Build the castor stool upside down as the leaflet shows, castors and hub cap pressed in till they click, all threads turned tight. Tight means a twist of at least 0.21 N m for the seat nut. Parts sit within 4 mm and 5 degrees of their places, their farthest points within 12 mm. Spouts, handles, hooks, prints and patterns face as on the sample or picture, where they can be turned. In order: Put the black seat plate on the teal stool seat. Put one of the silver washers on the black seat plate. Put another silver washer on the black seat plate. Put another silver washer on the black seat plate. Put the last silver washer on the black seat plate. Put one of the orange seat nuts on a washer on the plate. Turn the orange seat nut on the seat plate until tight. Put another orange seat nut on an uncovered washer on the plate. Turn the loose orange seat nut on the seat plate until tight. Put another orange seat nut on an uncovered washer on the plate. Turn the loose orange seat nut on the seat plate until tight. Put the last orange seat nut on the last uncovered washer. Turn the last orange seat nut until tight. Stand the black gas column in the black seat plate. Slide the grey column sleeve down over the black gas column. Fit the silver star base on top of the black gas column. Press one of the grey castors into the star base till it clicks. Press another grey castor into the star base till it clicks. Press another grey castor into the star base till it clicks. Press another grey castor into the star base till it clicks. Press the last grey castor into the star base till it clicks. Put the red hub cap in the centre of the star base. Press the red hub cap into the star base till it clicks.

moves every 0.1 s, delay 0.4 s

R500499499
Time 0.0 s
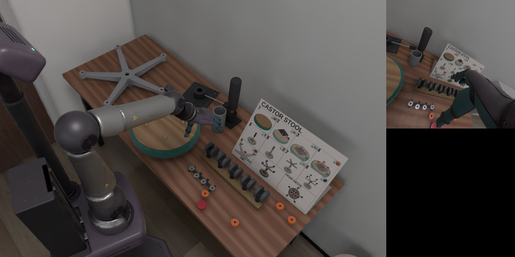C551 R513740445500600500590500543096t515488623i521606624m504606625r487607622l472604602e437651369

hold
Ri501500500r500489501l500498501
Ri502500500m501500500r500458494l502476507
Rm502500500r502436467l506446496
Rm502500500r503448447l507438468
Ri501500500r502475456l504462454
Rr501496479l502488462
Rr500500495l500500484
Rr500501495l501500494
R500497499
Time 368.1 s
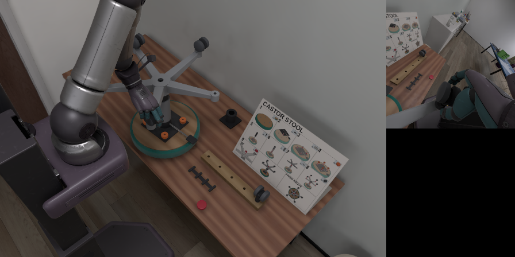C551 R468725447502600501566499425071t514505624i523590625m507592625r490542560l478541554e466596431

hold
hold
R499492498
R499483498
R500472498
R501465498
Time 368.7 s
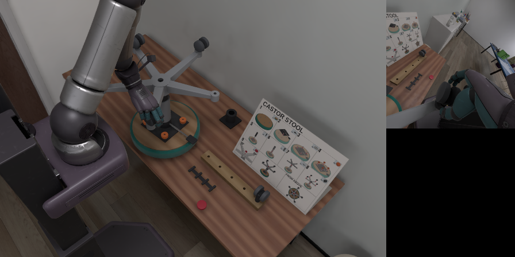C551 R468725447502600501566499425065t515507624i524587625m506587625r490540566l478539559e466596431

R507461497
R516461494500499500500
R532471488500498500500
R548484483500496500500
R561502479500494500500
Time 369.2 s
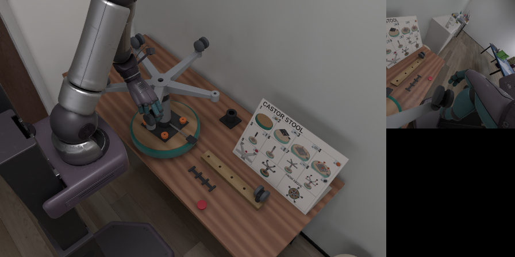C551 R468714447503600501566499425065t515507624i524587625m506587625r490540566l478539559e461588422

R569514477500490500500
R571525477500486500500
R570530477500481500500
R569534477500476500500
R568537477500472499500
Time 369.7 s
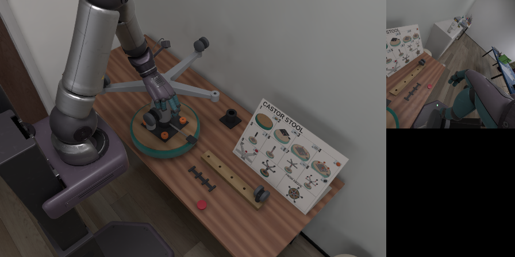C551 R489709441502600501571499429065t515507624i524587625m506587625r490540566l478539559e462584410

R566539478500468499500
R565541478500465500500
R564542479500462500500e548534477
R562545478500461500500e552540464
R560547479500461500500e554548451
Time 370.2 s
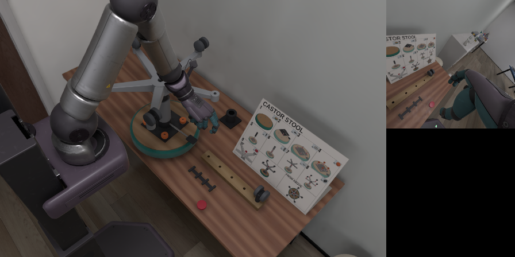C551 R522725432501600501593499463065t515507624i524587625m506587625r490540566l478539559e477591408

R559550479500463500500e551555441
R557552481500466500500e546562437
R555555481500470499500
R552558482500474499500
R548561484501479499500
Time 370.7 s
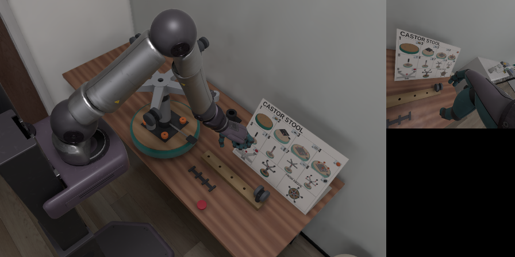C551 R549744424500600500598500517065t515507624i524587625m506587625r490540566l478539559e498608394

R543565486501483499500
R537569488501488499500
R528568491500492499500
R518565494500495500500
R509554498
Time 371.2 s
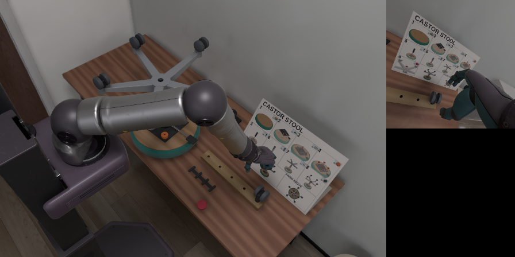C551 R569767418500600500588500548065t515507624i524587625m506587625r490540566l478539559e512639372

R503543499
R500531500501499499500
R499522500
R499513500
hold
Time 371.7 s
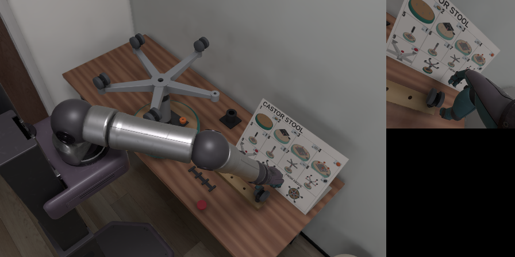C551 R578793415499600500584501555065t515507624i524587625m506587625r490540566l478539559e514669368

hold
hold
hold
hold
hold
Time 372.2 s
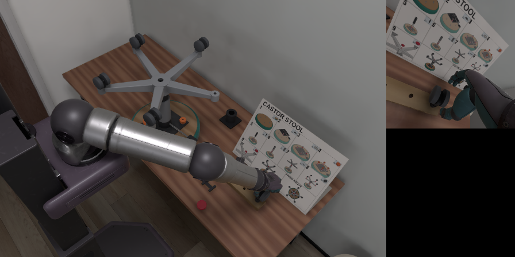C551 R578798415500600500583500555065t515507624i524587625m506587625r490540566l478539559e512676367

R498499501
R498499502
R498499502
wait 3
R499506500
R499513500
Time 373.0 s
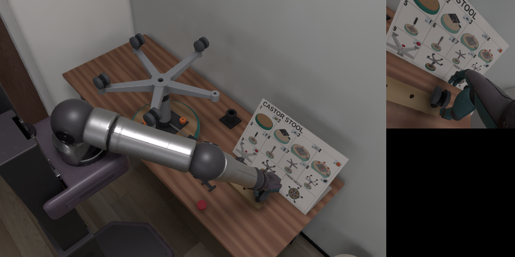C551 R578798416500600500583500555065t515507624i524587625m506587625r490540566l478539559e513676367

R498521501
R499524500
R499523501
R499518500
R499510500
R499504500
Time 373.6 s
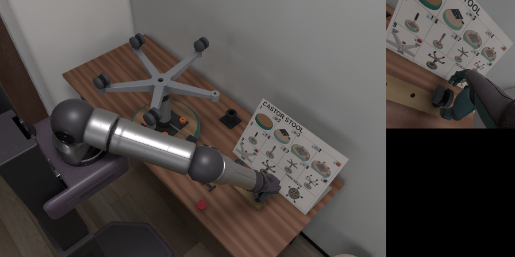C551 R577805416500600500583500555065t515507624i524587625m506587625r490540566l478539559e511683368

hold
hold
hold
Rt500505500i500495500m500495500
hold
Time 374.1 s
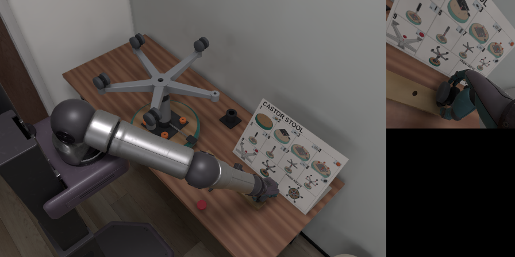C551 R578809416500600500583500555065t515507624i524587625m506587625r490540566l478539559e510689368

Rt500505500i500494500m500495500
Rt500504500i500495500m500495500
Rt500504500i500495500m500495500
Rt500504500i500495500m500495500
Rt500499500i500495500m500499500
Ri500495500m500501500
Ri500495500
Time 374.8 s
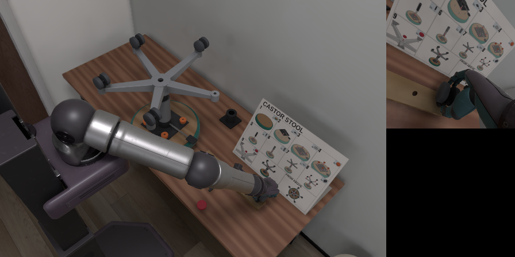C551 R578809416500600500583500555052t515513624i524579625m506580625r490540566l478539559e510689368

Ri500495500
Ri500495500
Ri500495500
Ri500495500
Ri500495500
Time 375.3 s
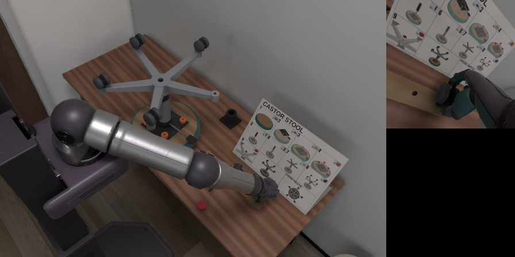C551 R578809416500600500583500555048t515512624i524571625m506580625r490540566l478539559e510689368

Ri500495500
Ri500497500
Rt501514499i499494498m500494499r500500499
Rt502528495i498488496m500487497r500500497l501500498
Rt503537490i497483493m500483495
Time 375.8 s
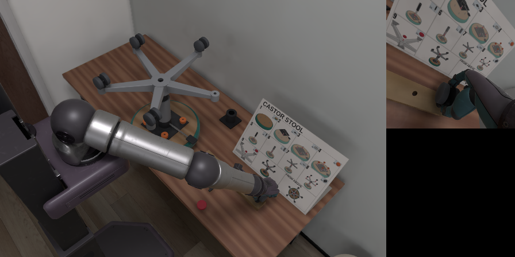C551 R578809416500600500583500555045t515512624i524565626m506580625r490540566l478539559e510689368

Rr500500497l501501497
R499497500t503537489i497480493m500482495r500500497
R499493500l500500498
R499487500r500500497l500500498
R499481500
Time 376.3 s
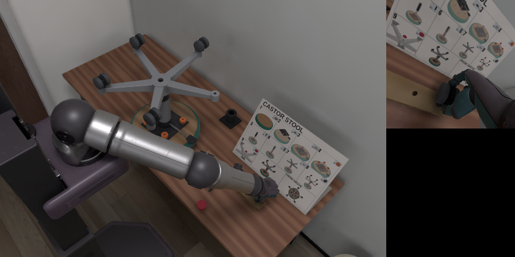C551 R578809416500600500583500555040t515516624i524564625m506578625r490540563l479539557e510689368

R499479500m499482495r500501497l500501498
R499480499
R499485499i497481493r500501498l500501498
R499491500
Rr500501498l500501498
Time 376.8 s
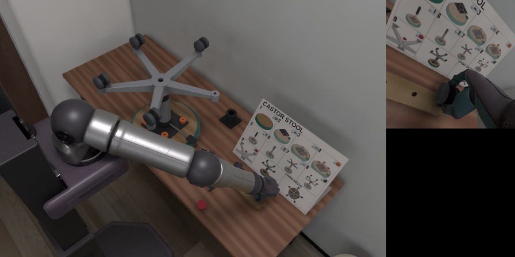C551 R577805416500600500583500555040t515516624i524563626m507578625r490540560l479540554e511683368

hold
hold
hold
R499492500
R499486500
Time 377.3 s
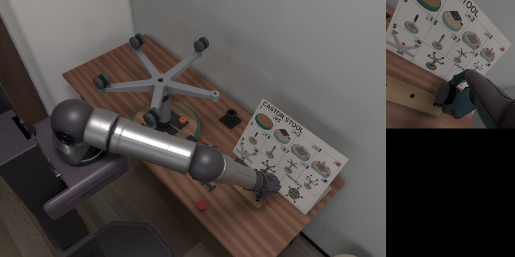C551 R578801416500600500583500555040t515516624i524563626m506578625r490542556l478542551e512679367

R499480501
R498477502
R494469507500501500500
R490460513500503500500
R485449522500505500500
R480441530500508500500
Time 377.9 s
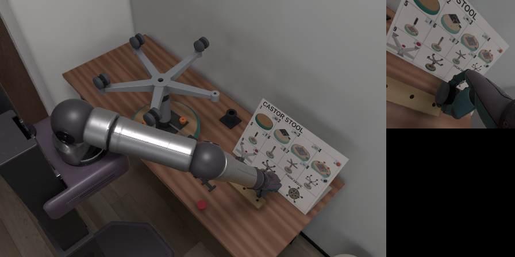C551 R577796416500600500583500555040t515516624i524563626m506578625r490542556l478542551e513673367

R476436536500513500500e497421558
R473435539500519501500e488420574
R471435540500526501500e475422592
R472438540500531500500e460429605
R477448534500530499500e454446598
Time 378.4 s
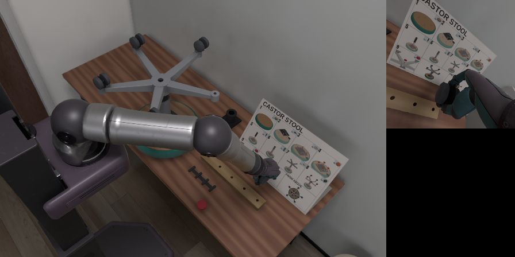C551 R571774426501600501588499548040t515516624i524563626m506578625r490542556l478542551e515647379

R482460526499525499500e454464584
R486470519499521500500e455477572
R488474517500519500500e454485567
R489474519501518499500e458488553
R488470523501521499500e469485527
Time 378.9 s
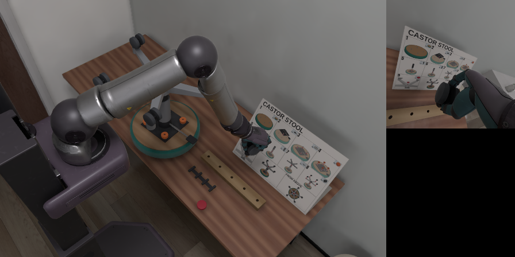C551 R561752440501600501599499513040t515516624i524563626m506578625r490542556l478542551e500620416

R484466525500524499500e484481500
R480464526500527500500e491481489
R476458530500530501500
R473451537500534501500
R469445545500533500500
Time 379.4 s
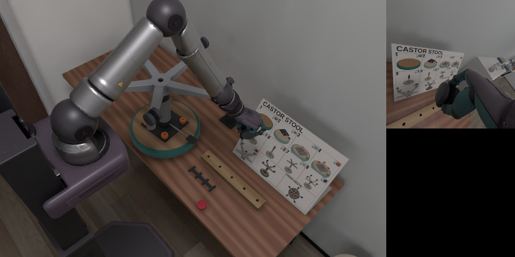C551 R556739450503600501598497480040t515516624i524563626m506578625r490542556l478542551e484612433

R466444549500530500500
R466447549500524500500
R467452549501518500500
R469466545501511500500e485502518
R473482540500507500500e488508520
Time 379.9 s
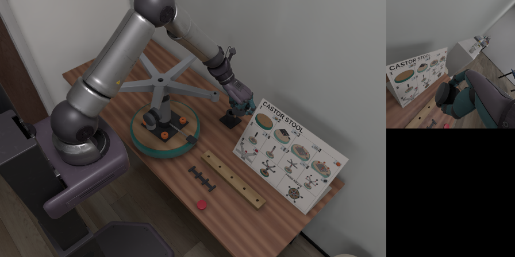C551 R544718466504600500579497438040t515516624i524563626m506578625r490542556l478542551e478605432

R480502529e494514520
R488518518500502500500e500517518
R494524508
R498522502
R499515499
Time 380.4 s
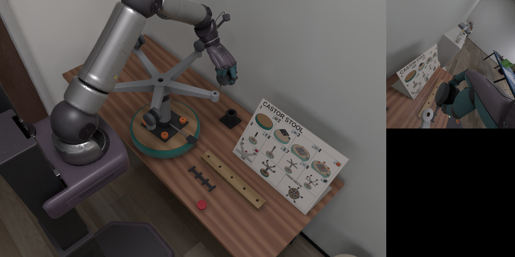C551 R532705483504600499567497426040t515516624i524563626m506578625r490542556l478542551e471606440

hold
hold
hold
hold
hold
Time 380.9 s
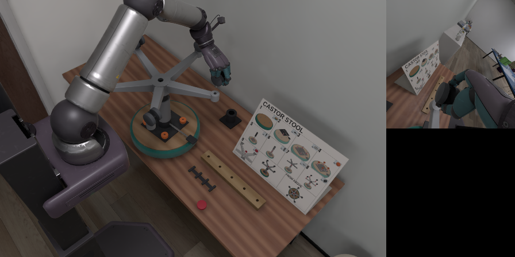C551 R530714487504600499566497425040t515516624i524563626m506578625r490542556l478542551e472611443

hold
R501499497
hold
R501499497
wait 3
R499500494501501500500
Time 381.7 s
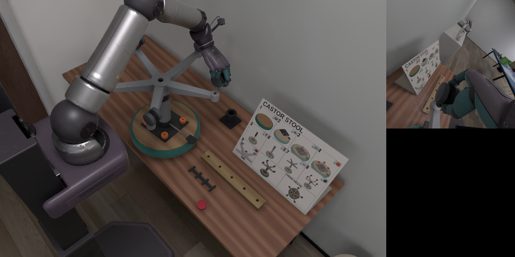C551 R530714487504600499566497425040t515516624i524563626m506578625r490542556l478542551e473611443

R498501490502502500500
R498502488503503500500
R499502488503503500500
R499501492
hold
hold
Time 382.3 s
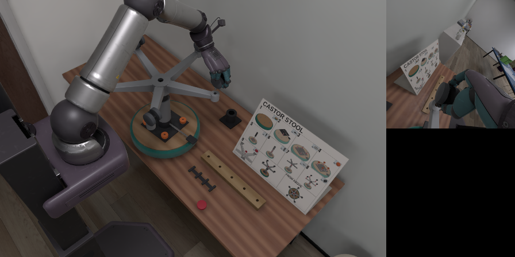C551 R530715485504600501565498424040t515516624i524563626m506578625r490542556l478542551e473610442

hold
R499504498500500501500
R499509498
R499511498
R500511499
R500509499
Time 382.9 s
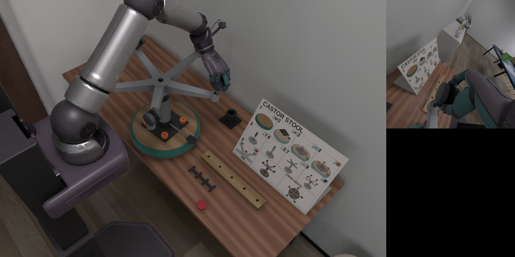C551 R529716483503600502563500423040t515516624i524563626m506578625r490542556l478542551e473609441

R500509499
R499508499
R500507498
hold
R500501498
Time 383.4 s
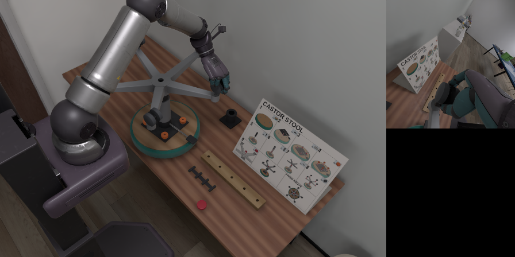C551 R529720483503600502563500423040t515516624i524564626m506578625r490542556l478542551e474612443

hold
hold
R500504498
R500508498
R503512497501499502500
R506512496502499504500
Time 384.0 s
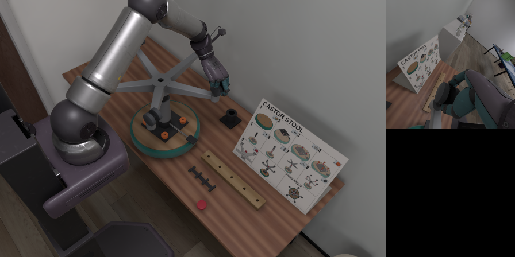C551 R529722483503600502563500423040t515516624i524563626m506578625r490542556l478542551e475613443

R508513495502500505500
R509515494502500505500
R507516495502500504500
R505516496501500503500
R502515498501500502500
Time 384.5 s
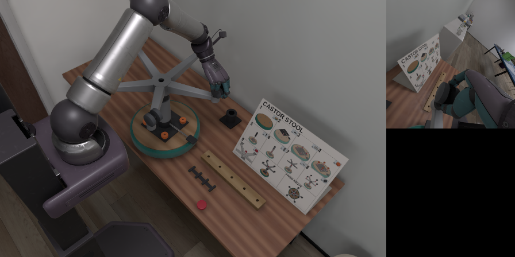C551 R531726482500600504564503423040t515516624i524564626m506578625r490542556l478542551e478615443

R499516498
hold
R497512499
R497512499
hold
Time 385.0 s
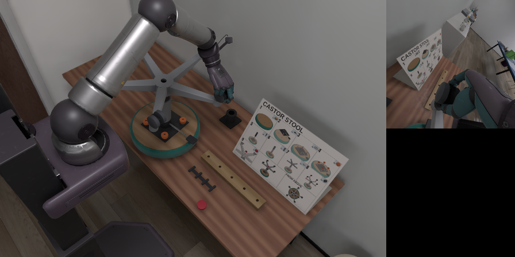C551 R534731481496600506563507423039t515516624i524564626m506578625r490542556l478542551e481618442

hold
R494506500498500499500e494503507
R491500501498500498500e491499508
R489494503497500496500e487495508
R487488504497500496500e486492507
R487483504498500496500
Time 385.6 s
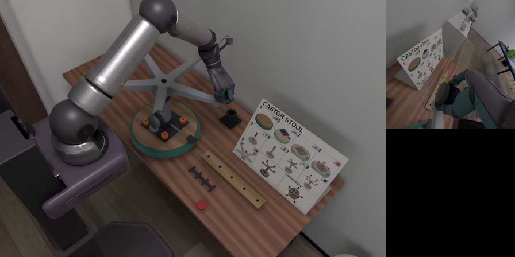C551 R534731481497600506563507423039t515516624i524563625m506577625r490542556l478542551e481618442

R489481503498500496500
R493483501
R497487499
R499491499
hold
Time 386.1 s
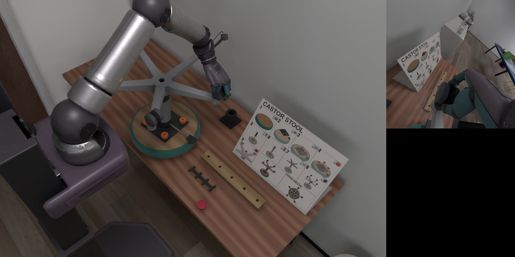C551 R530725483502600503564500423040t515517624i524564626m506578625r490542556l478542551e476615444

hold
hold
hold
R502501498
R502503498
